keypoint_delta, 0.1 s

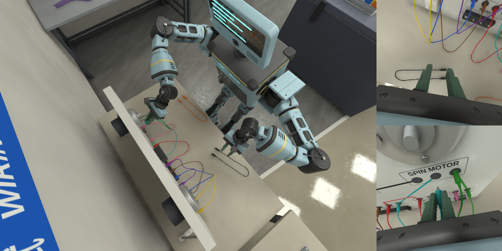R -228 858 371, -60 67 -44, -59 0 80, 12. L 189 878 206, -32 90 -28, -67 0 74, 30. Base. Camera 1133, -1 93 37, 100 1 0

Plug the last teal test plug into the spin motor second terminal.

R499500499494500509508500490 L500500500
